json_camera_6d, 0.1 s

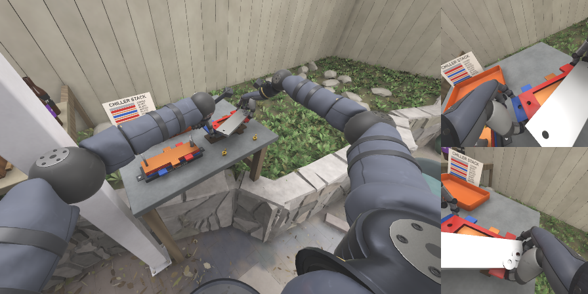R 103 -143 745, -25 81 54, -57 -57 59, 35, tips 16 12 124, 16 80 126, 6 45 63, -10 43 56, -22 42 51. L -54 -70 664, 23 58 78, 58 57 -59, 35, tips 15 -12 124, 15 -79 126, 6 -45 62, -10 -43 56, -22 -41 51. Base. Camera 463, 0 -73 -69
{"right": {"position": [0.103, -0.143, 0.745], "rotation": [-0.779, 0.162, -0.605, -0.575, -0.570, 0.587], "gripper": 0.035, "thumb": [0.016, 0.012, 0.124], "index": [0.016, 0.080, 0.126], "middle": [0.006, 0.045, 0.063], "ring": [-0.010, 0.043, 0.056], "little": [-0.022, 0.042, 0.051]}, "left": {"position": [-0.054, -0.070, 0.664], "rotation": [0.785, -0.586, 0.200, 0.575, 0.569, -0.588], "gripper": 0.035, "thumb": [0.015, -0.012, 0.124], "index": [0.015, -0.079, 0.126], "middle": [0.006, -0.045, 0.062], "ring": [-0.010, -0.043, 0.056], "little": [-0.022, -0.041, 0.051]}, "base": [0.000, 0.000, 0.000]}

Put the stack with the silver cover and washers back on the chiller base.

{"right": {"position": [0.104, -0.138, 0.750], "rotation": [-0.781, 0.165, -0.603, -0.573, -0.573, 0.586], "gripper": 0.020, "thumb": [0.016, 0.032, 0.121], "index": [0.017, 0.060, 0.122], "middle": [0.006, 0.045, 0.063], "ring": [-0.010, 0.043, 0.056], "little": [-0.021, 0.041, 0.051]}, "left": {"position": [-0.054, -0.063, 0.669], "rotation": [0.783, -0.589, 0.200, 0.577, 0.569, -0.586], "gripper": 0.020, "thumb": [0.014, -0.032, 0.121], "index": [0.017, -0.060, 0.122], "middle": [0.006, -0.045, 0.063], "ring": [-0.010, -0.043, 0.056], "little": [-0.021, -0.041, 0.051]}, "base": [0.000, 0.000, 0.000]}
